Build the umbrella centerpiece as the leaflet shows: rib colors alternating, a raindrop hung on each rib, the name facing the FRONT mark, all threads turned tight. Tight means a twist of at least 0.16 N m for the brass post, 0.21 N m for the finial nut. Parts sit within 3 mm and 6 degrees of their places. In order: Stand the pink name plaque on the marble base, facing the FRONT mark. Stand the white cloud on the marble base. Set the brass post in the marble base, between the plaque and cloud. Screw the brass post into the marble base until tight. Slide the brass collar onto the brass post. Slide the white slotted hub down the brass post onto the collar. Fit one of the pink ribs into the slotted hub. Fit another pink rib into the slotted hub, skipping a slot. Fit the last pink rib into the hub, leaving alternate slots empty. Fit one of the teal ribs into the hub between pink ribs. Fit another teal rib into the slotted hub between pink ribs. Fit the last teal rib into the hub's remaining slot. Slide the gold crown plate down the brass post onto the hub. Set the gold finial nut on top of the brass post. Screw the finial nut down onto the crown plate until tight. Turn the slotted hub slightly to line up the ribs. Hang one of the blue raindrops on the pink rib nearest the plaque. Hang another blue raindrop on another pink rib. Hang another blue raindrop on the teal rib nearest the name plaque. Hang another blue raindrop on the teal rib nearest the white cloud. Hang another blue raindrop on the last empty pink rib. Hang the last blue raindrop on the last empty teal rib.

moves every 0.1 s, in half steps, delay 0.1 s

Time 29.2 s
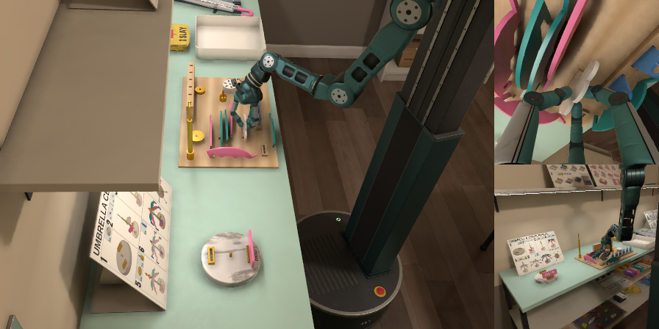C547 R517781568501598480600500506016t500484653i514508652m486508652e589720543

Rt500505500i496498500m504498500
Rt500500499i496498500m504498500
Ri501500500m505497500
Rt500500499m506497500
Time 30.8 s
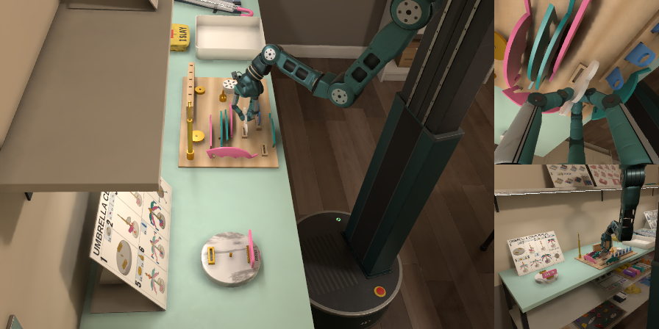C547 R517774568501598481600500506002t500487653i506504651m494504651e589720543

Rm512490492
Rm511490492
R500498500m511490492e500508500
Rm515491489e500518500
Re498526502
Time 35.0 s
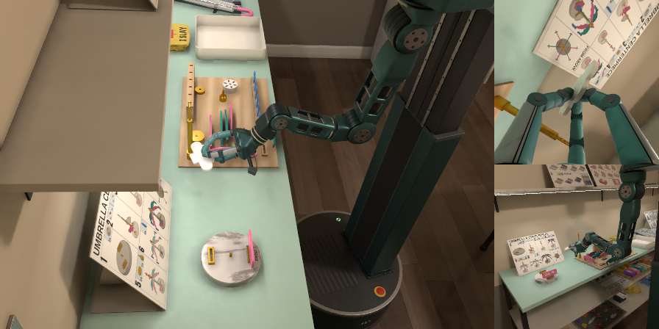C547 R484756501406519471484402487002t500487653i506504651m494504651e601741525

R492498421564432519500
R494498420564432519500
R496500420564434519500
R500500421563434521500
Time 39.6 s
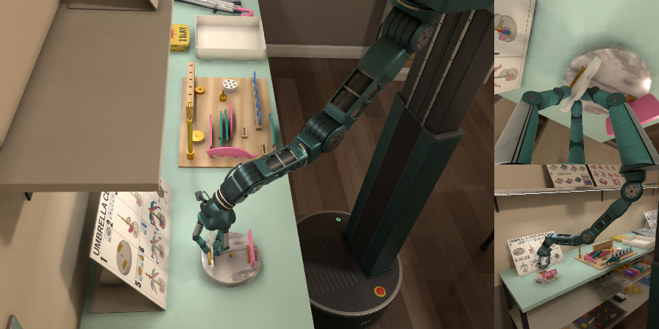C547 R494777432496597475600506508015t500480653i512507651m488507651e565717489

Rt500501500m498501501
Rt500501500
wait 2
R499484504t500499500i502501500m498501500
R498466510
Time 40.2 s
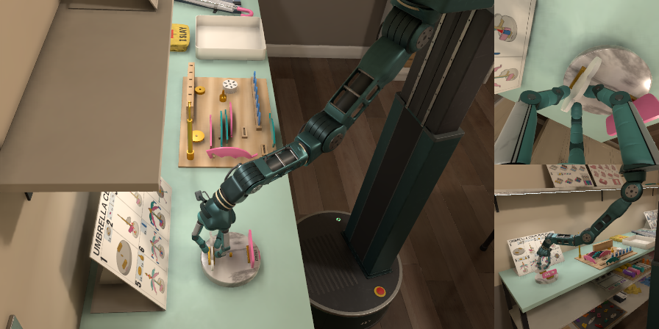C547 R494777432496597474600506508023t500479653i517510653m483510652e565717489

R495440517
R491422529500502498500
R474408552502508498500
R461408572507516497500
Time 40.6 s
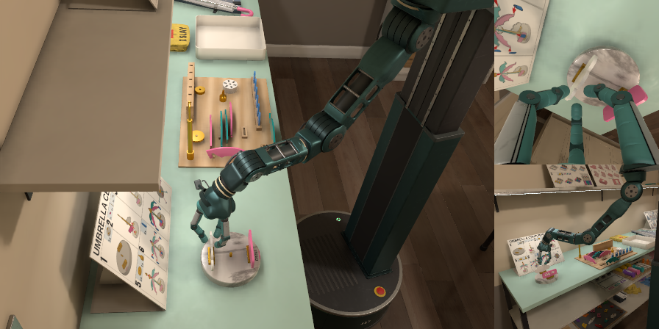C547 R493765436496597474600506507027t500478653i519511653m481511652e565718491

R452410587507520497500
R451414595509522497500
R452420601509524495500
R453424603509524495500
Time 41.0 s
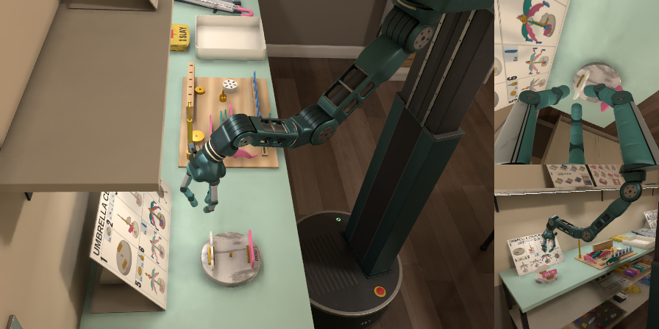C547 R484747452494598479600505494027t500478653i519511653m481511652e559715495

R458430610509526495500
R461436615509526495500
R465444620509526495500
R468450622509528495500
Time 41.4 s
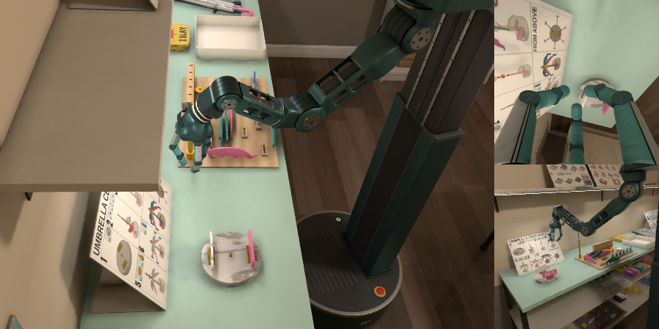C547 R475733475494599486597503477027t500478653i519511653m481511652e550708501

R475460628509528495500
R481468629509528494500
R487480632509528494500
R493488633509530494500
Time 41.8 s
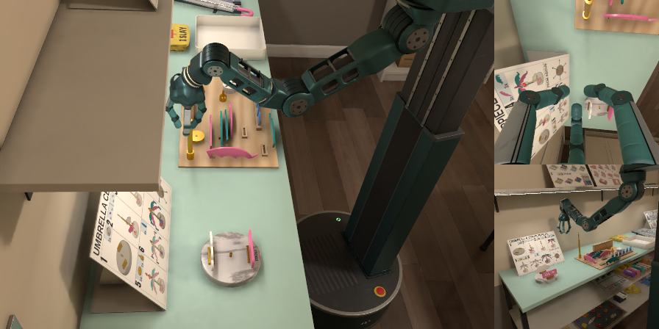C547 R470724501495600492591501458027t500478653i519511653m481511652e543703510

R500500628507528493500
R502506614507524493500
R503512584505518495500
R503512549504512499500
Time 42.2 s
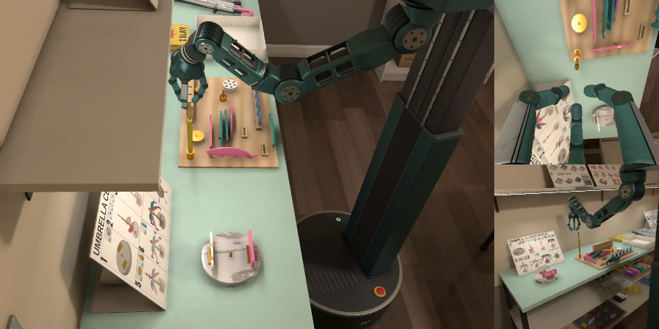C547 R469724527499600498581500442027t500478653i519511653m481511652e540701522

R502508521
R501502504
R500500500
hold
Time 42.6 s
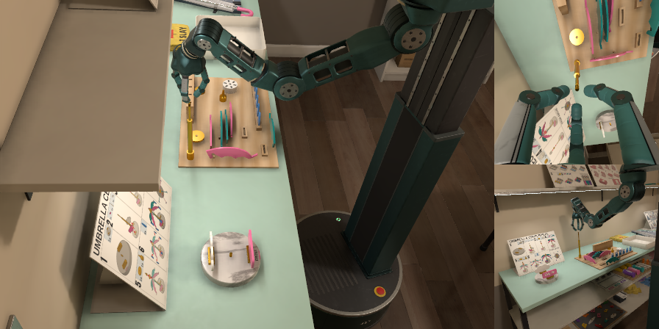C547 R470725534499600500578500437027t500478653i519511653m481511652e540702525

hold
hold
hold
R500502498e502494500
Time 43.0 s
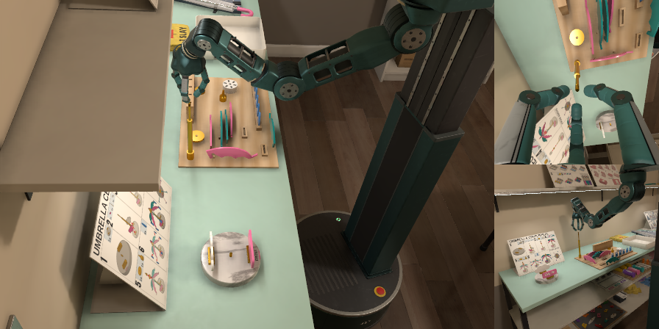C547 R470725534499600500578500437027t500478653i519511653m481511652e540702524

Re506490501
Re508484499
Re510482500
Re510480502
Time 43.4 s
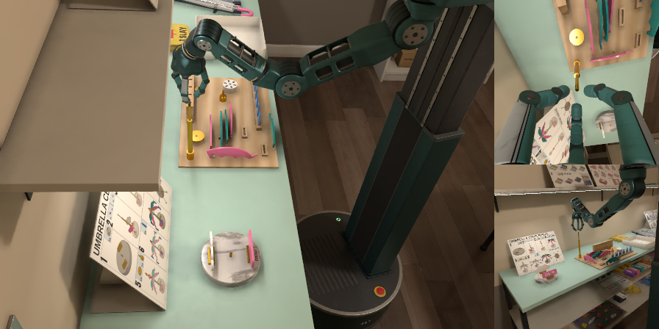C547 R470725533500600500578500437027t500478653i519511653m481511652e541700524

R502500500e508480501
R500498500500500500500e506484501
Re504488501
hold
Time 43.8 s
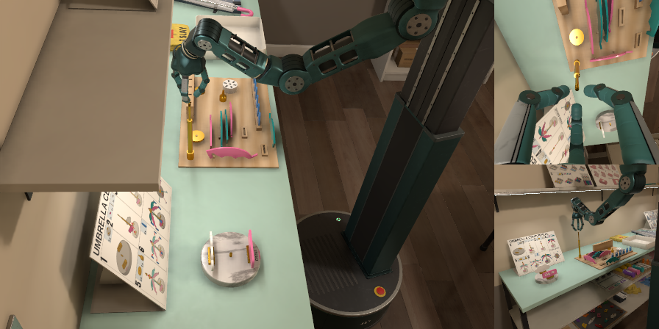C547 R470725533500600500578500437027t500478653i519511653m481511652e543696525

hold
hold
hold
R500520500
R502544500
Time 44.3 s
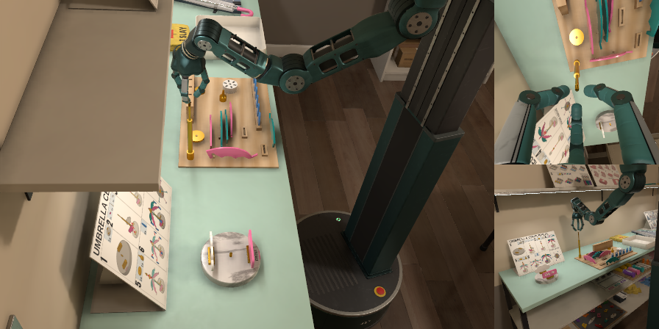C547 R470725533500600500578500437027t500478653i519511653m481511652e544695525

R502560500
R500558500
R500556498
R500556498
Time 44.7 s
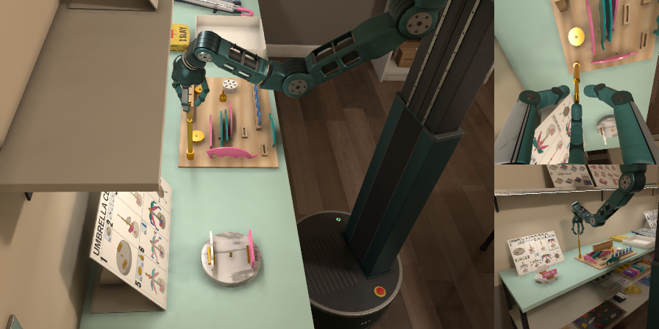C547 R470735534500600500578500437027t500478653i519511653m481511652e546699525

R500556500
R500554500
R502544500
R500530500
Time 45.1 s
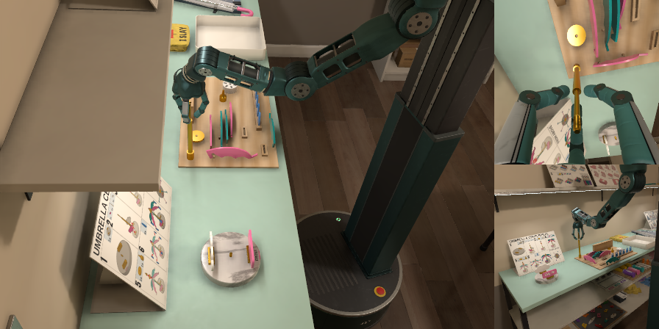C547 R470747533500600500578500437027t500478653i519511653m481511652e549702525

R500518500
R500512500
hold
hold
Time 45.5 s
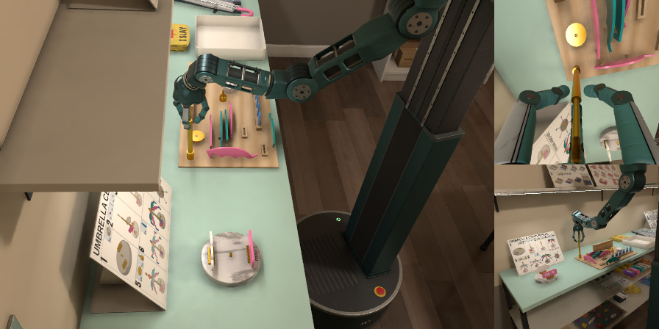C547 R470752533500600500578500437027t500478653i519511653m481511652e550703525

hold
Rt500505500i495497500m504498500
hold
Rt500505500m504498500
Rt500505500i495497500m504498500
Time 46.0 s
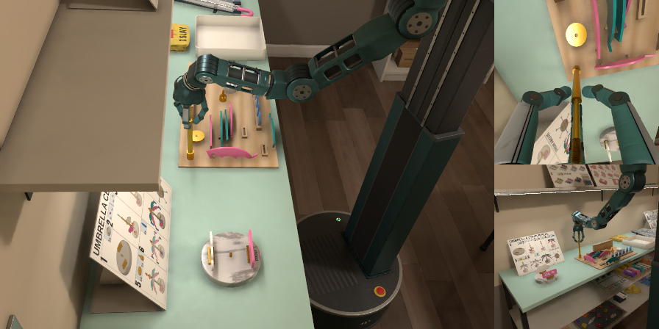C547 R470752533500600500578500437019t500483653i515509653m484509652e550703525

Rt500505500i495497500m504498500
Rt500505500i495497500m504498500
Rt500501499i498499499m501499499
Rt500509495i488493493m511494494
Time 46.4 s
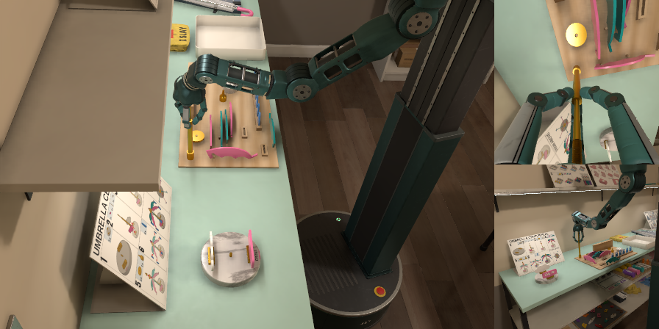C547 R470752533500600500578500437013t500486653i513507654m486508653e550703525

Rt500516490i479488485m520488486
Rt500522487i473485480m526485481
R500490500t500520488
R500474500
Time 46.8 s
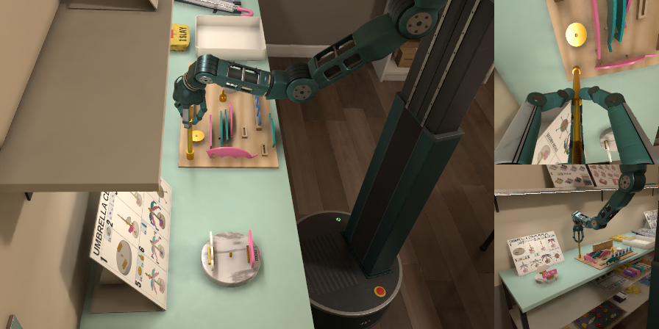C547 R470752533500600500578500437009t500488652i511506652m488507652e550703525

R500460500t500514493i481489488m518489489
R500456500i482490488m518490489
R500464500t500515492i481489487m519489488
R500480500t500517491i478487485m521487486
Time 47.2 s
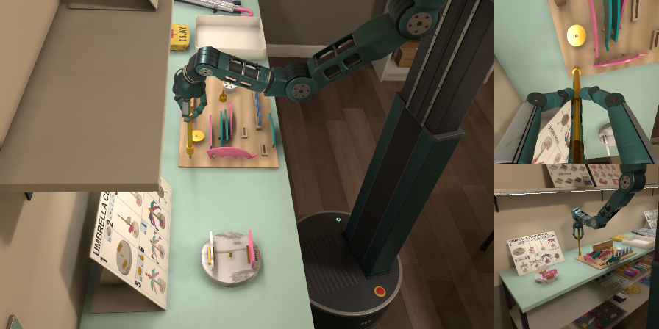C547 R470745533499600500578500437010t500487652i511506652m487507652e549702525

Rt500519489i476486482m524486483
Rt500520488i475486481m525485482
hold
R504494499
R513482496
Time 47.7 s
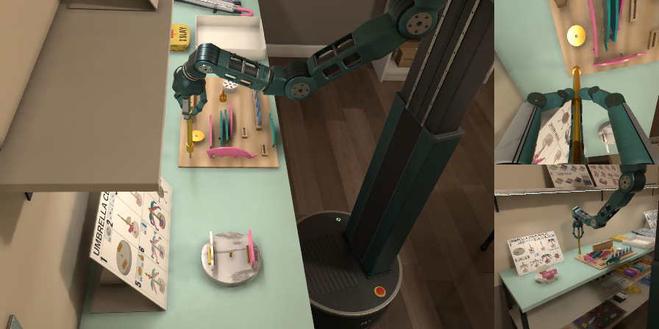C547 R470743533500600500578500437009t500488652i511506652m488507652e548701525

R527466484500498500500
R542448467500494500500
R549440440500488500500
R550444413500480500500
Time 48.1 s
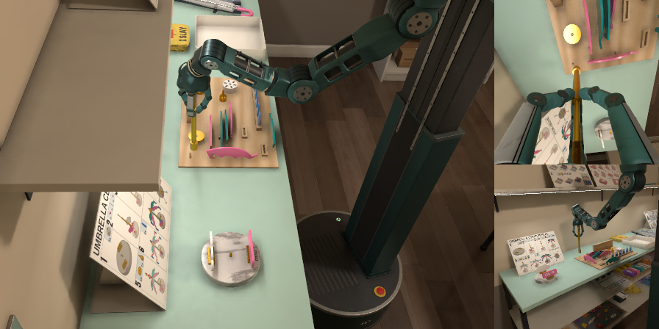C547 R475737530499600500579500439009t500488652i511506652m488507652e551704523

R545456392500476498500
R543470382501472496500
R540480377501472496500
R538486375498470498500
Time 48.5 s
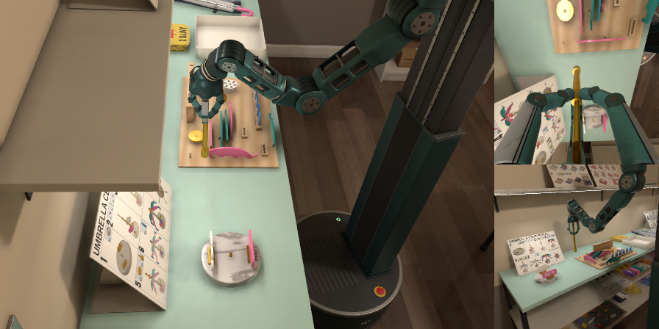C547 R484728511499600500588501452009t500488652i511506652m488507652e554706514

R538490377498470498500
R542492379498470500500
R546494378500470500500
R548496380500470500500
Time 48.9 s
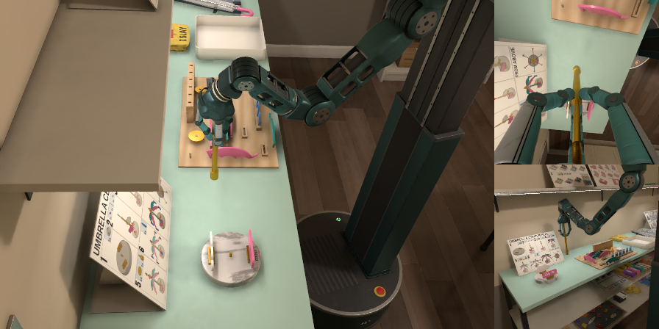C547 R492726485500600500596500471009t500488652i511506652m488507652e558706502

R550502381500472498500
R549508383498472498500
R547518382498472500500
R539530383498472500500
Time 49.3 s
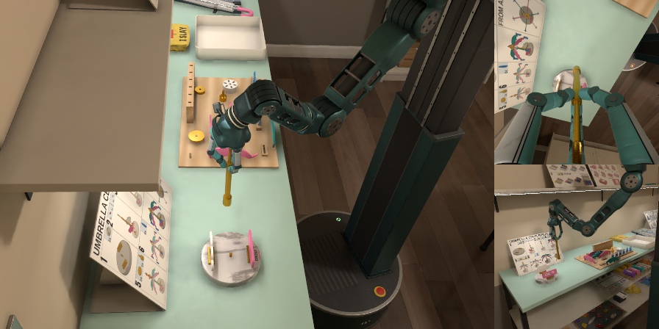C547 R503726461501600501600499491009t500488652i511506652m488507652e564706491

R523544394500478500500
R502556411498484500500
R487556437498492500500
R484546467
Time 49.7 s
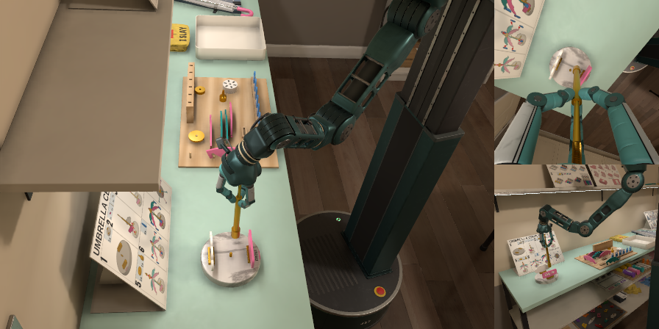C547 R508734439501600501600499508009t500488652i511506652m488507652e568703482

R488526490
R496512501498500502500
hold
hold
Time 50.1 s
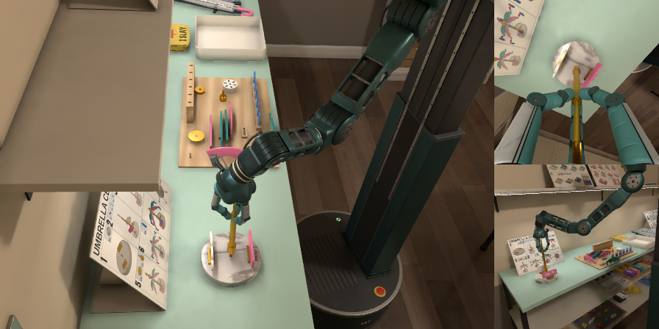C547 R505741434501600500600499509009t500488652i511506652m488507652e567701481

hold
hold
hold
R498498502
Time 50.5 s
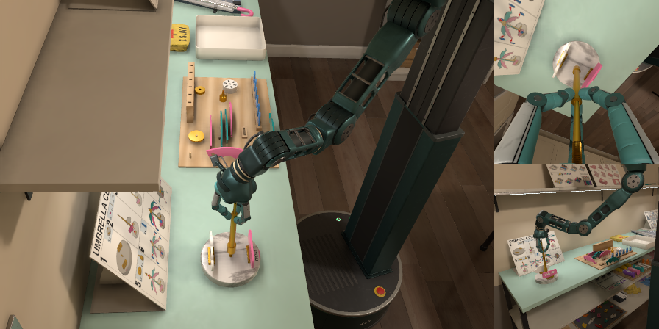C547 R506741435501600500600499509009t500488652i511506652m488507652e567702481

hold
hold
hold
R502504500
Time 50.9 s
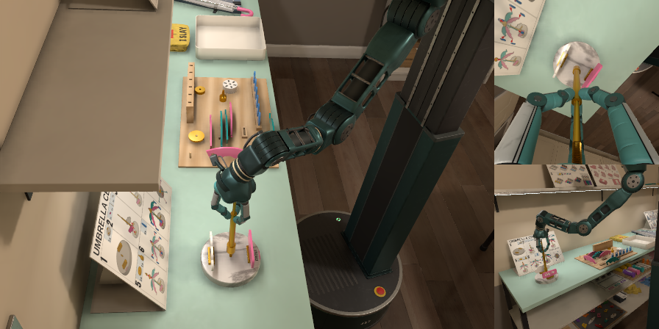C547 R505741435501600500600499509009t500488652i511506652m488507652e567702481

R502510498
R502514498500500502500
R502512500
R502512500
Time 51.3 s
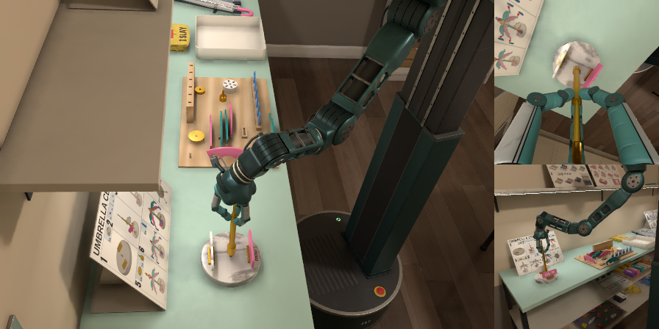C547 R505743434501600500600499509009t500488652i511506652m488507652e568702481

R500512500
R500514500
R500514500
hold
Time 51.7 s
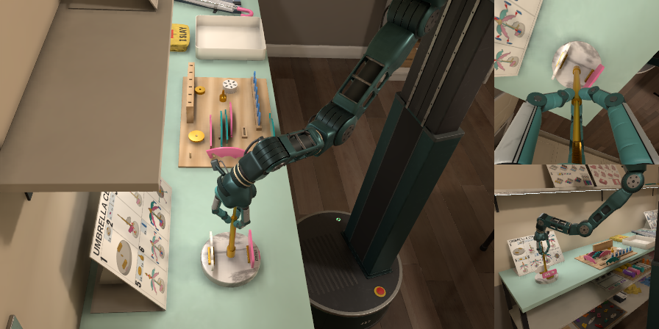C547 R506746434500600500600500509009t500488652i511506652m488507652e568703482

Rt500519489i475487482m525485482
R500502500
hold
R500502500500506500500
R500502500500538500500i475487483m524485483
